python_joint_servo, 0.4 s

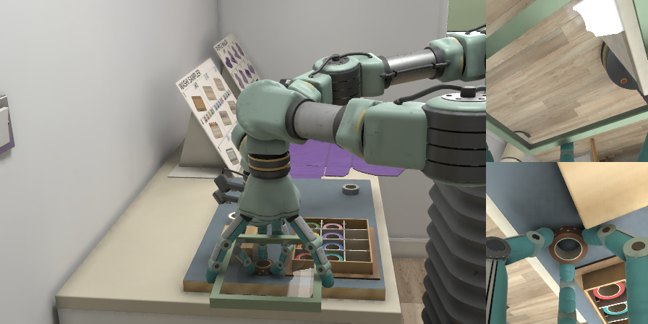R joints 85 -9 -100 53 -117 95 4, 556 96 41, 0 0 -100, -87 -49 0, 35, tips 0 -24 146, 23 13 146, -22 13 146. L joints 94 45 -95 92 -121 106 -83, 537 279 134, 0 0 -100, -10 -100 0, 142, tips 0 92 139, 82 -48 138, -83 -48 138. Torso joints 344. Base. Camera 529 1103 578, 5 -95 -32, -100 -4 -4
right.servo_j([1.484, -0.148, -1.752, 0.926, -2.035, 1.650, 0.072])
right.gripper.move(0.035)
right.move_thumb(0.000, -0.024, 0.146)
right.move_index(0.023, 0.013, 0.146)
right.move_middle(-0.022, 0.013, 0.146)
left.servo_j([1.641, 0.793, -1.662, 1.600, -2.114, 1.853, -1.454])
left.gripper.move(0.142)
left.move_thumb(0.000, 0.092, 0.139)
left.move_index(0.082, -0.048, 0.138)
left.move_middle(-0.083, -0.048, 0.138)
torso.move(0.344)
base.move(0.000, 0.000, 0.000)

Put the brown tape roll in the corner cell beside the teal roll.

right.servo_j([1.546, -0.129, -1.740, 0.986, -2.016, 1.695, 0.086])
right.gripper.move(0.019)
right.move_thumb(0.000, -0.015, 0.143)
right.move_index(0.011, 0.006, 0.141)
right.move_middle(-0.011, 0.006, 0.141)
left.servo_j([1.641, 0.793, -1.662, 1.601, -2.115, 1.853, -1.453])
left.move_thumb(0.001, 0.090, 0.140)
left.move_index(0.076, -0.046, 0.141)
left.move_middle(-0.077, -0.045, 0.141)
